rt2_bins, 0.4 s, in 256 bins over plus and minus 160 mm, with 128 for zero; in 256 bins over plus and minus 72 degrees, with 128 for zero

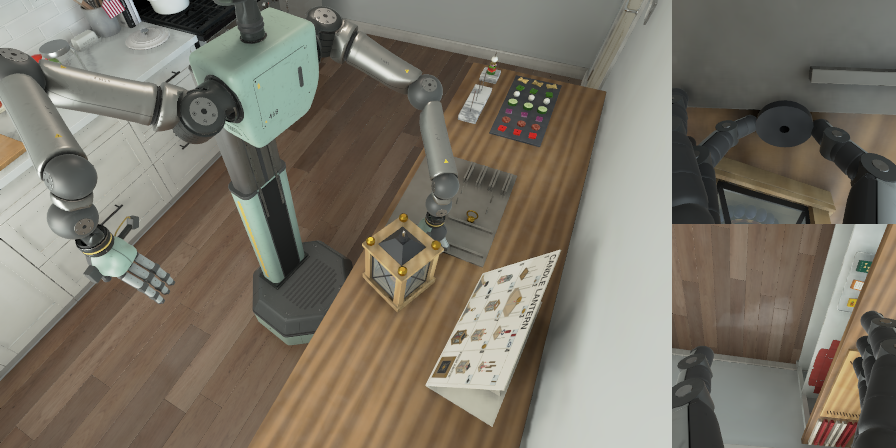R 201 -593 424, 1 0 -100, 91 41 1, 126, tips 0 -75 145, 23 74 147, 0 74 147, -23 74 147. L 569 131 19, -1 0 -100, 99 14 -1, 46, tips 0 33 145, 23 -86 141, 0 -31 146, -23 -89 140. Base. Camera 858 -628 1188, -41 44 -80, 78 62 -6

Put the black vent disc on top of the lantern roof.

0 128 128 128 128 128 128 0 128 128 128 128 128 128 128 128 128 128 128 128 128 129 135 128 128 128 191 128 128 128 128 130 129 128 128 128 128 131 130 128 128 128
